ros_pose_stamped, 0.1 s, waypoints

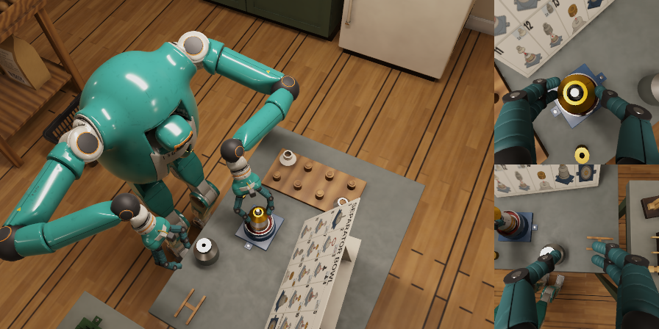R 432 -269 200, 47 13 -87, 26 -97 0, 46, tips 0 -32 145, 12 31 146, -12 31 147. L 490 -3 108, 52 -19 -84, -47 -88 -9, 53, tips 0 36 146, 12 -32 146, -12 -36 147. Base. Camera 950 -455 1397, -40 37 -84, 76 65 -7
right_pose: {position: {x: 0.4322, y: -0.2691, z: 0.2000}, orientation: {x: -0.960, y: -0.125, z: -0.249, w: 0.034}}
right_gripper: {position: 0.0458}
right_thumb: {thumb_x: 0.0000, thumb_y: -0.0321, thumb_z: 0.1452}
right_index: {index_x: 0.0115, index_y: 0.0308, index_z: 0.1465}
right_middle: {middle_x: -0.0115, middle_y: 0.0307, middle_z: 0.1468}
left_pose: {position: {x: 0.4902, y: -0.0029, z: 0.1080}, orientation: {x: 0.926, y: -0.246, z: 0.286, w: 0.026}}
left_gripper: {position: 0.0526}
left_thumb: {thumb_x: 0.0000, thumb_y: 0.0358, thumb_z: 0.1455}
left_index: {index_x: 0.0115, index_y: -0.0319, index_z: 0.1460}
left_middle: {middle_x: -0.0115, middle_y: -0.0359, middle_z: 0.1465}
base: {forward: 0.0000, left: 0.0000, turn_left: 0.000}

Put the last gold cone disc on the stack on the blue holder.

right_pose: {position: {x: 0.4320, y: -0.2694, z: 0.1998}, orientation: {x: -0.960, y: -0.125, z: -0.249, w: 0.034}}
right_gripper: {position: 0.0454}
right_thumb: {thumb_x: 0.0000, thumb_y: -0.0314, thumb_z: 0.1459}
right_index: {index_x: 0.0115, index_y: 0.0310, index_z: 0.1465}
right_middle: {middle_x: -0.0115, middle_y: 0.0310, middle_z: 0.1469}
left_pose: {position: {x: 0.4902, y: -0.0039, z: 0.1030}, orientation: {x: 0.924, y: -0.249, z: 0.288, w: 0.022}}
left_gripper: {position: 0.0381}
left_thumb: {thumb_x: 0.0000, thumb_y: 0.0331, thumb_z: 0.1446}
left_index: {index_x: 0.0115, index_y: -0.0317, index_z: 0.1455}
left_middle: {middle_x: -0.0115, middle_y: -0.0312, middle_z: 0.1459}
base: {forward: -0.0001, left: 0.0000, turn_left: 0.000}
